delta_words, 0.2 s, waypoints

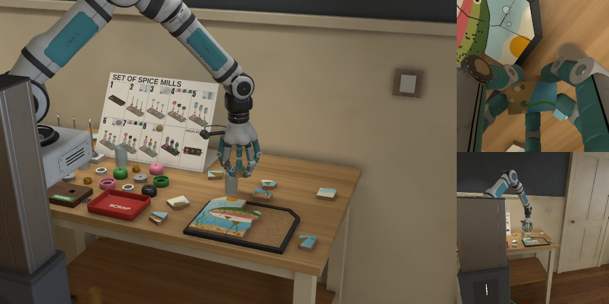R 26 674 1437, 0 100 0, 62 0 78, 44, tips 0 -28 146, 26 -9 146, 18 26 146, -18 25 147, -33 -11 146. Base. Camera 781, 0 40 92, 100 1 0

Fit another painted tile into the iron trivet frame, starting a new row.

R right 0 tipaway 0 close 15t500506498i491506496m492491495r509487494l512507495 B484522501
